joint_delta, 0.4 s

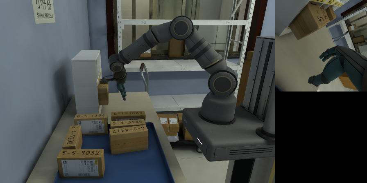R joints 27 35 7 91 -43 63 86, 441 -251 145, -25 11 -96, 0 -99 -11, 59, tips 13 4 104, 18 75 105, 4 75 105. Torso joints 575. Base. Camera 482 713 527, -11 -93 -34, -99 11 1

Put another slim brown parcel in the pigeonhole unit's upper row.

R353646522323481779524501t500500501i501500500m500500500 T499 B500500500
